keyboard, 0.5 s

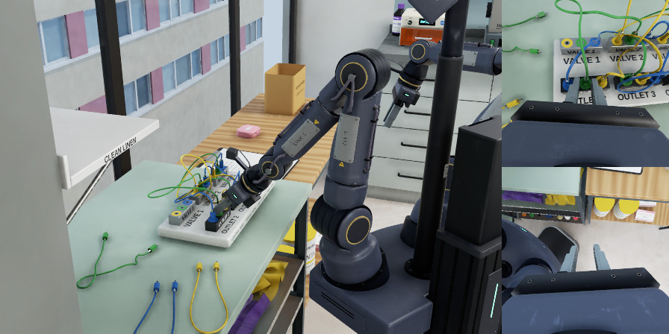R 404 576 1654, -37 93 6, 17 0 99, 30. L -82 708 1358, -62 71 34, 48 0 88, 21. Base. Camera 788, 0 40 92, 100 1 0

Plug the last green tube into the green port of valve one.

L> d10 r41 s8 q1 l2
